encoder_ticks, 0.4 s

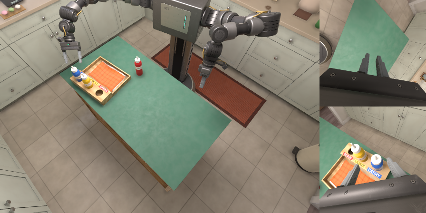R joints 108 59 -110 73 -42 21 -97, 698 -470 203, 60 37 -70, 53 -85 1, 79. L joints 139 48 -124 123 -74 3 70, 517 362 258, 42 9 -90, 91 1 42, 20. Torso joints 725. Base. Camera 1149 405 1093, -41 -21 -89, -46 89 1
3272,2719,794,2877,1570,2283,945,79,3628,2599,638,3443,1212,2085,2849,20,725,0,0,2048

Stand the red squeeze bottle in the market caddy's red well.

3352,2761,774,3075,1537,2327,912,82,3631,2598,639,3442,1210,2088,2849,20,723,0,0,2048
